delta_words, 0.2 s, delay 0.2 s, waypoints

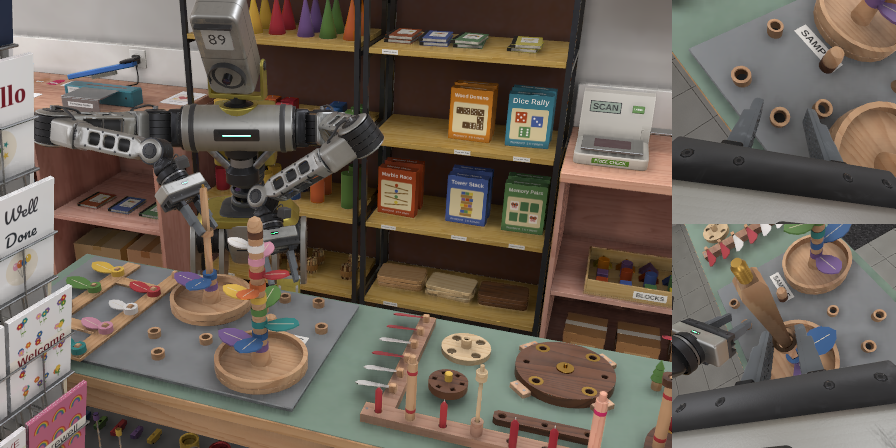R -289 729 1552, 56 69 -46, -63 -1 -78, 26. L -123 875 1579, 26 69 -67, -93 -1 -36, 48. Base. Camera 1800, 0 42 91, 100 0 0

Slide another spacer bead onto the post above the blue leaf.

R down 77 tipaway 0 close 26 L right 0 B499500500
